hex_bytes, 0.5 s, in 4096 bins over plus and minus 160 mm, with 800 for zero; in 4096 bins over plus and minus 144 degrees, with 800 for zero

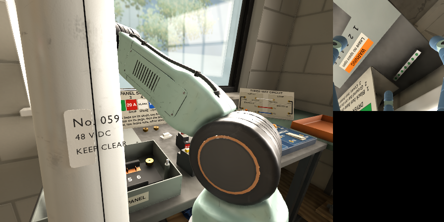R -383 236 621, 9 99 -12, -60 15 79, 136, tips 0 -76 147, 66 38 147, -66 38 147. Base. Camera 330, 1 30 95, 100 -5 0

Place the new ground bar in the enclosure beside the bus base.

79985A8D38008018040428007E480881480F8007EA811808800800800
